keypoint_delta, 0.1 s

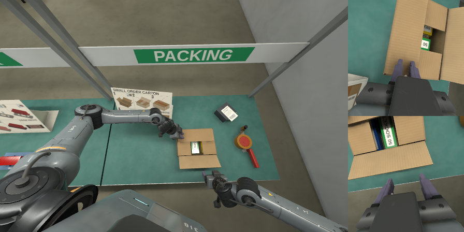R 211 748 -69, -1 97 26, 100 0 3, 70. L 53 801 163, 51 85 -12, 4 -16 -99, 20. Base. Head 22 69. Camera 1728, 0 93 36, 100 0 0

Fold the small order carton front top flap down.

R501514502500500500500500500 L499503498500500502500500493 B500500500 E499500
